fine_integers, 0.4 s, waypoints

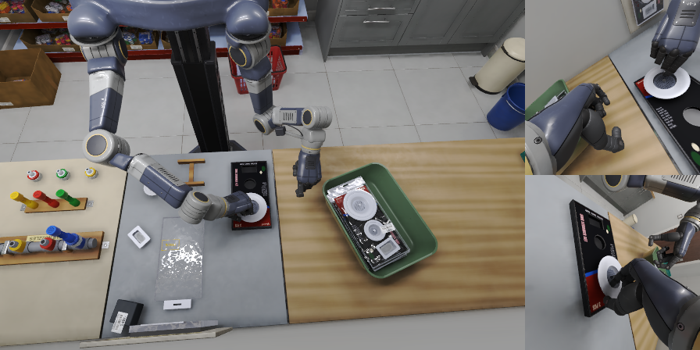R 496 169 49, 22 22 -95, -71 70 -1, 10, tips 15 30 124, 15 66 125, 6 45 64, -10 42 57, -22 41 52. L 416 349 98, 2 -17 -99, -100 0 -2, 31, tips 16 -15 107, 16 -78 107, 6 -44 74, -9 -40 66, -21 -39 59. Base. Camera 809 203 951, -45 4 -89, 5 100 2
49633,16914,4885,-10970,26213,1672,1046,1485,2970,12406,1502,6572,12521,608,4460,6421,-971,4176,5750,-2162,4094,5229,41641,34907,9755,21435,-21430,1989,3075,1622,-1510,10716,1591,-7818,10714,622,-4352,7423,-949,-3990,6632,-2147,-3928,5930,0,0,0

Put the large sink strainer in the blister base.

49577,16867,3608,-11016,26240,1825,0,1605,3636,12276,1594,5898,12352,605,4464,6415,-987,4129,5773,-2131,4096,5220,41650,34917,9754,21438,-21433,1985,3082,1578,-1503,10657,1597,-7797,10719,624,-4352,7414,-951,-3982,6633,-2133,-3929,5936,-13,21,1
